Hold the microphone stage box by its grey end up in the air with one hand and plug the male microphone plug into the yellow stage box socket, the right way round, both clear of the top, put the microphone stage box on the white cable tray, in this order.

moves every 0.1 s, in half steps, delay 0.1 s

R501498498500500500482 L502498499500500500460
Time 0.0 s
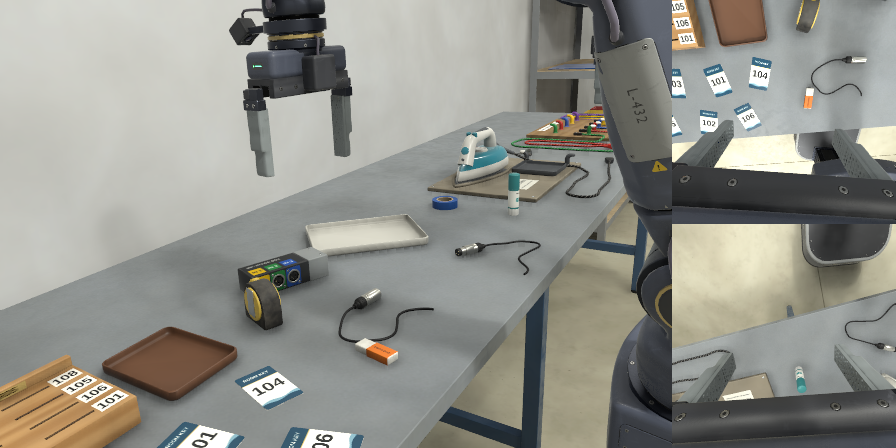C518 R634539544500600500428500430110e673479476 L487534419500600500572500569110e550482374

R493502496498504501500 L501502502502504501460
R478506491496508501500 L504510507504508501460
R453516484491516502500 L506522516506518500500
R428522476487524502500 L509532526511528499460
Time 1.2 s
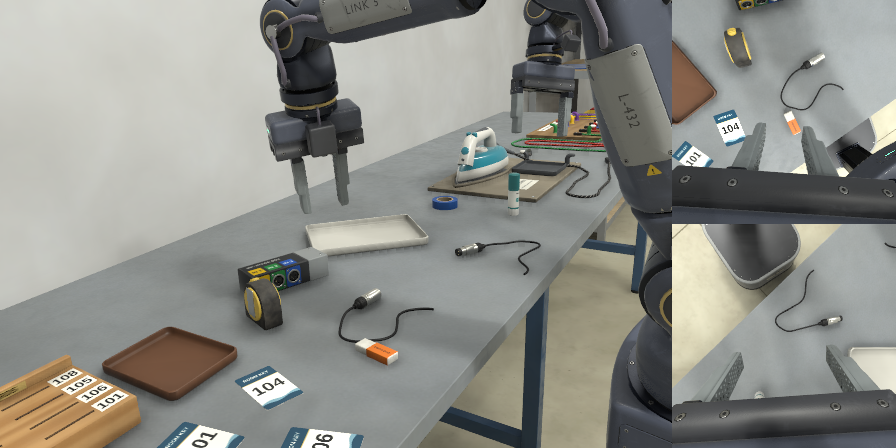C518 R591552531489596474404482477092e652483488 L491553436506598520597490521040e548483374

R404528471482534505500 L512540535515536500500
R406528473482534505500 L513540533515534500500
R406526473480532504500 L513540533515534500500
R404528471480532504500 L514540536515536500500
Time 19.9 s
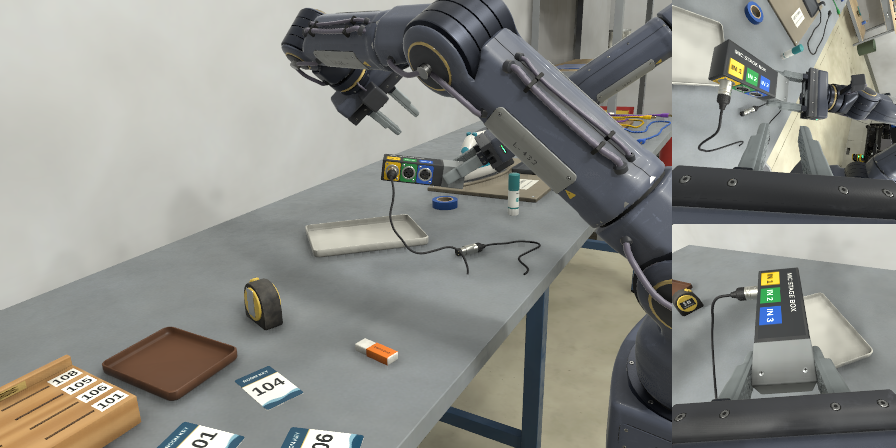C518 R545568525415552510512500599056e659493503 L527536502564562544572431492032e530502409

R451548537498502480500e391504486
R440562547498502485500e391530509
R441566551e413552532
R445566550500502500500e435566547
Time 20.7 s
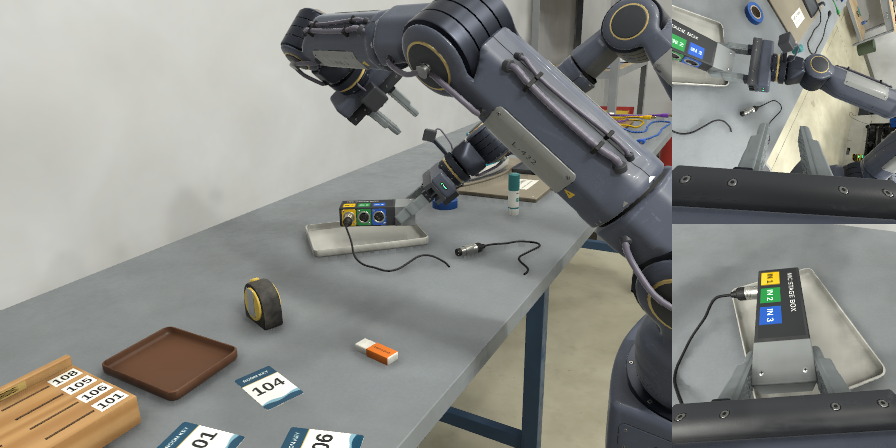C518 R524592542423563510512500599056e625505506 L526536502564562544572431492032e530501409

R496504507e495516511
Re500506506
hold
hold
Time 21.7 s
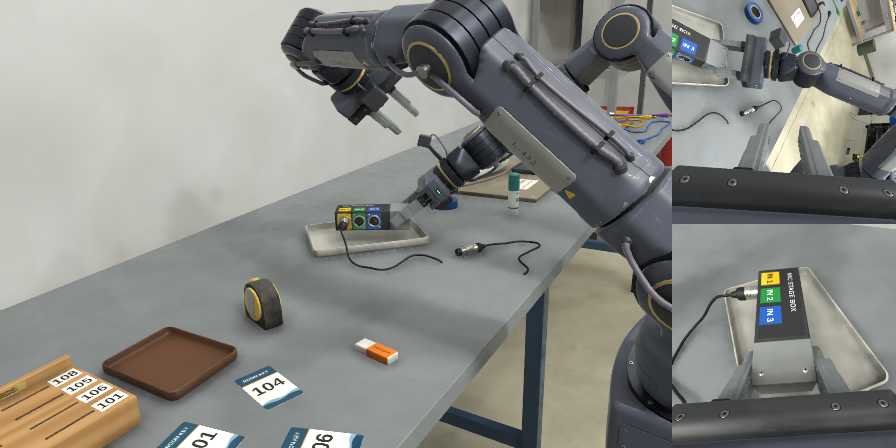C518 R523594543422562510513500599056e623508508 L526536502564562544572431492032e530502409

hold
R494500505
R486506510501498502500
R478514516502496501500
R475518520
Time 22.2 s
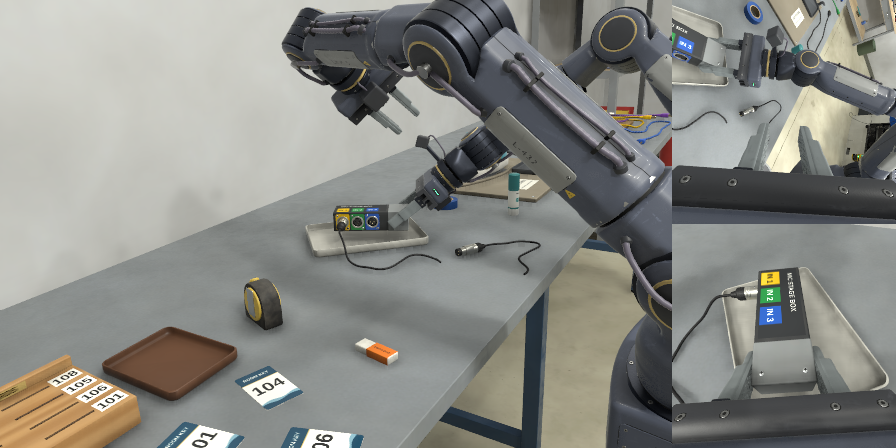C518 R521595544422562509512500599056e621510508 L527536502564562544572431492032e530501409

R481518513
R494514506
R501510502499500502500
R502506501500500500518
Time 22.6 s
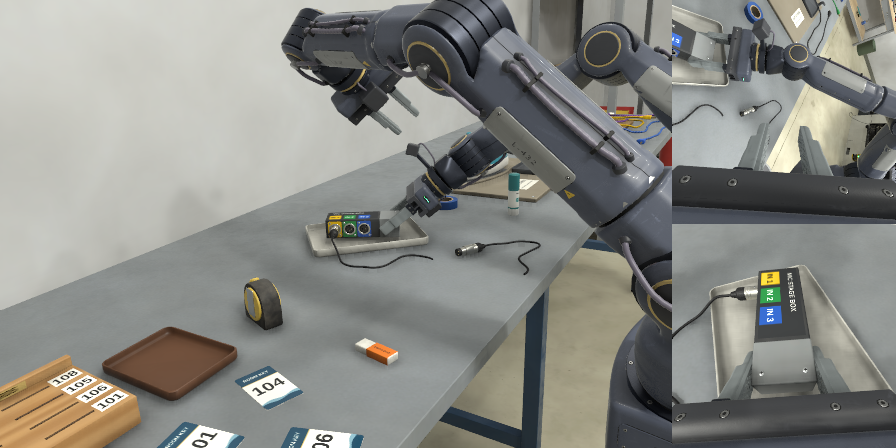C518 R517599547423563509511500599056e616515509 L527536502564562544572431492032e530501409

hold
hold
hold
hold
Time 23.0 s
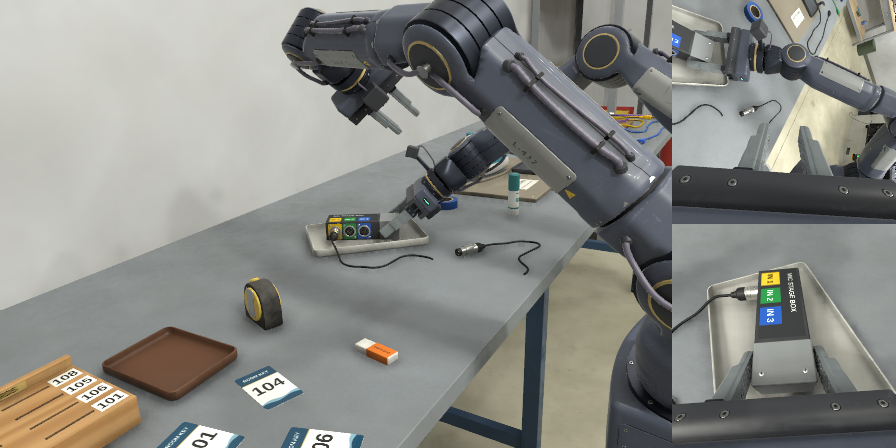C518 R517600548423563509511500599071e616515509 L527536502564562544572431492032e530501409

R501500498
hold
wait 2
R509484498
R518464497
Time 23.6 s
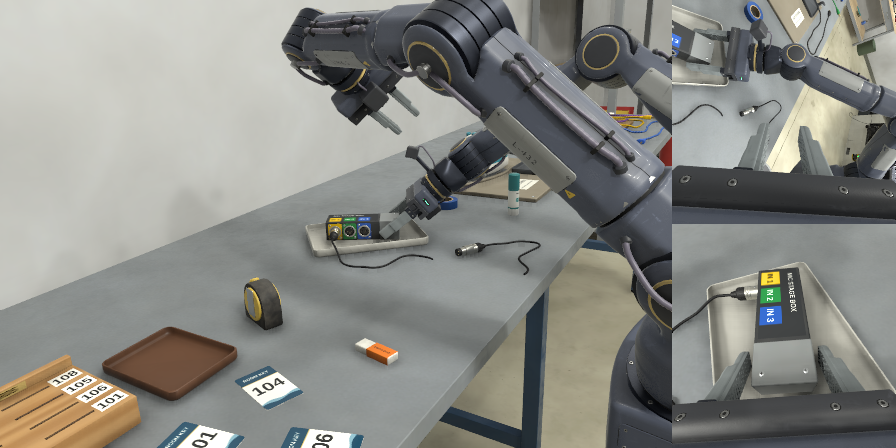C518 R517600548423563509511500599074e616515509 L527536502564562544572431492032e530502409

R531436495
R542418494
R545408495
R544410494
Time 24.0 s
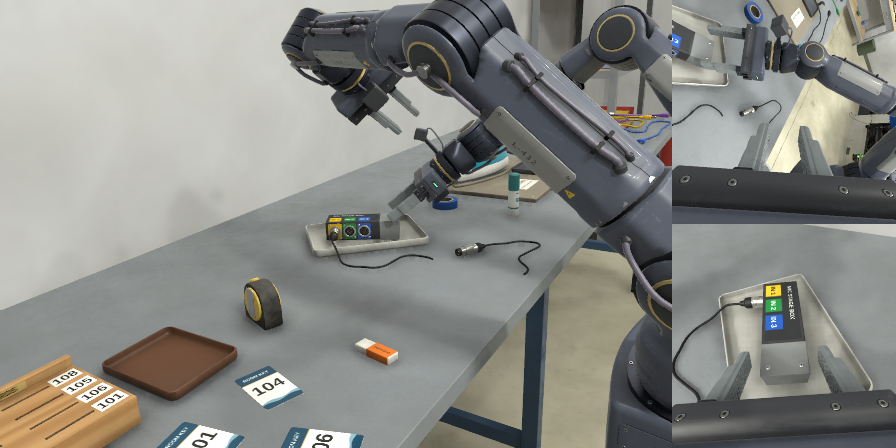C518 R523589547423563509511500599074e621506505 L527536502565562544572431492032e530502409

R533430493
R522454496
R511476497
hold
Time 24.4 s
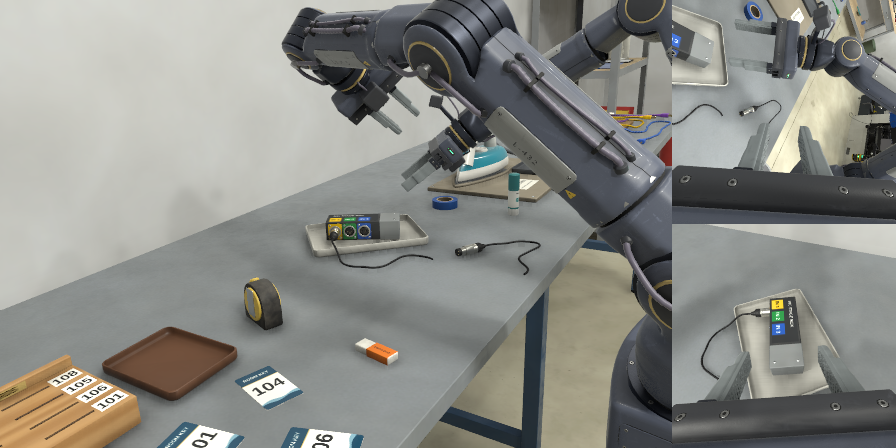C518 R530574546423563509511500599074e628496499 L527536502565562544572431492032e530502409

hold
hold
hold
hold
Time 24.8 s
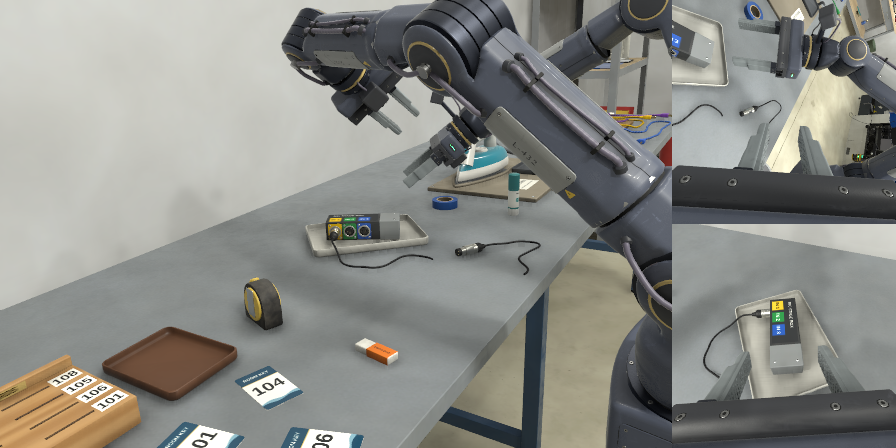C518 R530573546423563509511500599074e628496498 L527536502565562544572431492032e530502409

hold
hold
hold
hold
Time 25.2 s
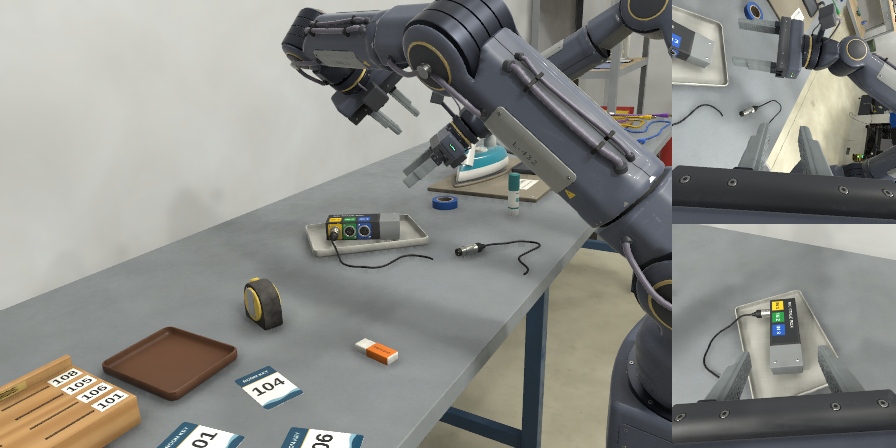C518 R530573546423563509511500599074e628496498 L527536502564562544572431492032e530502409

done
